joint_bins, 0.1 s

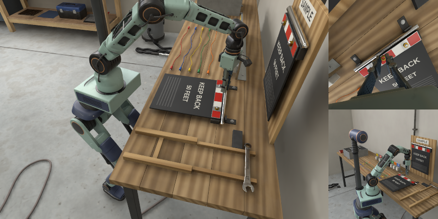R joints 1 39 37 83 -25 67 -132, 544 216 92, 1 -2 -100, -14 -99 1, 16. Torso joints 285. Base. Camera 696 -689 750, -35 65 -67, 89 46 -1

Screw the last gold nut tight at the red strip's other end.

127 130 136 130 123 128 104 17 128 128 128 128
